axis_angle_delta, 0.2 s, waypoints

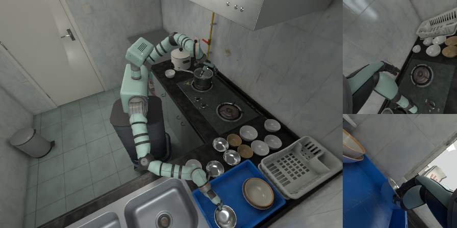R 474 -747 97, 24 -42 -88, 44 -76 48, 0, tips 15 34 103, 19 43 104, 6 42 105. L 530 -25 403, 0 0 -100, -100 0 0, 81, tips 13 10 103, 18 -89 104, 3 -90 105. Base. Camera 270 -892 1061, 0 64 -77, 100 -5 -5

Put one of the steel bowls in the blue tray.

right position: 0.3 0.0 -1.2; rotation: -0.88 0.41 -0.24 2.0; thumb: -0.2 1.9 -0.9; index: -0.3 -1.4 -0.7; middle: -0.1 -1.0 -0.6
left position: 0.0 0.0 0.0
base: 0.0 0.0 0.0
